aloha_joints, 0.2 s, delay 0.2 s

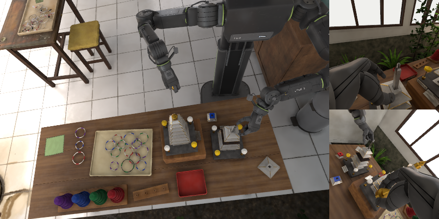R joints 127 107 -110 129 94 -71 -3, 372 -373 1174, 0 0 -100, 89 45 0, 18, tips 12 24 104, 20 54 105, 5 55 105, -9 36 47, -18 35 43. L joints 80 25 -98 101 33 -45 117, 551 -78 1068, 3 -64 -77, -100 -5 0, 24, tips 13 -13 104, 13 -64 105, 5 -36 62, -9 -34 55, -18 -33 50. Torso joints 845. Base. Camera 896 -281 2073, -41 -14 -90, -3 99 -14
[1.400, 0.433, -1.707, 1.758, 0.579, -0.792, 2.045, 0.30, 0.013, -0.013, 0.104, 0.013, -0.064, 0.105, 0.005, -0.036, 0.062, -0.009, -0.034, 0.055, -0.018, -0.033, 0.050, 2.208, 1.869, -1.917, 2.248, 1.633, -1.246, -0.049, 0.22, 0.012, 0.024, 0.104, 0.020, 0.054, 0.105, 0.005, 0.055, 0.105, -0.009, 0.036, 0.047, -0.018, 0.035, 0.043, 0.845, 0.000, 0.000, 0.000]

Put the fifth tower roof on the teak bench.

[1.336, 0.355, -1.713, 1.673, 0.503, -0.781, 2.077, 0.19, 0.012, -0.021, 0.104, 0.013, -0.058, 0.105, 0.005, -0.036, 0.062, -0.009, -0.034, 0.056, -0.018, -0.033, 0.049, 2.208, 1.870, -1.917, 2.251, 1.631, -1.245, -0.047, 0.04, 0.013, 0.036, 0.101, 0.018, 0.049, 0.104, 0.005, 0.049, 0.103, -0.009, 0.036, 0.046, -0.018, 0.034, 0.043, 0.846, 0.000, 0.000, 0.000]
